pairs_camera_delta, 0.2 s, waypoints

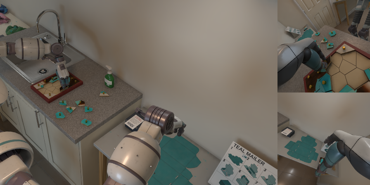R 116 198 1196, -10 74 66, 71 -41 57, 119, tips 21 -14 152, 30 130 154, 6 130 155. L -523 -51 1956, -10 74 67, -57 -59 57, 0, tips 21 -43 153, 24 -71 155, 9 -54 86. Base. Camera 2286, 10 -74 -66

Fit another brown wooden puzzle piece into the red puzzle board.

R: position x=+0 y=+0 z=+0 thumb thumb_x=+0 thumb_y=+0 thumb_z=+0 index index_x=+0 index_y=+0 index_z=+0 middle middle_x=+0 middle_y=+0 middle_z=+0 | L: position x=+0 y=+0 z=+0 rotation rx=-0.5 ry=+0.0 rz=-0.1 thumb thumb_x=+0 thumb_y=-4 thumb_z=-1 index index_x=+0 index_y=+5 index_z=-1 middle middle_x=+0 middle_y=+0 middle_z=+0 | base forward=+0 left=+0 turn_left=+0.0
